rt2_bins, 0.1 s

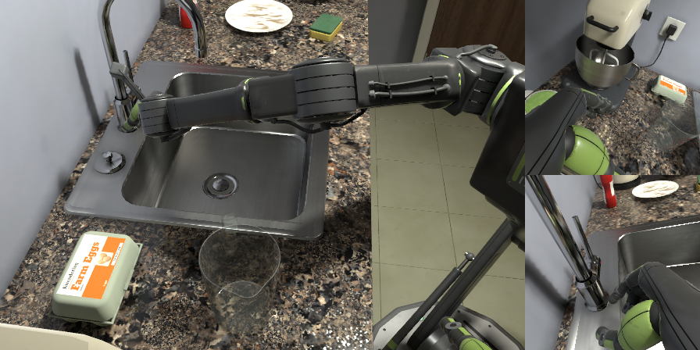R 494 -684 245, 39 -61 -69, -88 -47 -8, 20, tips 15 23 124, 15 71 125, 6 43 75, -10 40 66, -21 39 60. L 509 39 411, -15 -74 -65, -99 12 9, 96, tips 15 12 123, 21 -106 124, 4 -106 125, -13 -107 122, -28 -104 102. Camera 773 135 923, -42 -56 -72, -80 60 0

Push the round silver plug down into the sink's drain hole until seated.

0 128 128 128 128 128 128 203 128 128 128 128 128 128 128 128 128 128 128 128 128 128 128 128 128 128 128 128 128 0 128 128 128 128 128 128 128 128 128 128 128 128 128 128 128
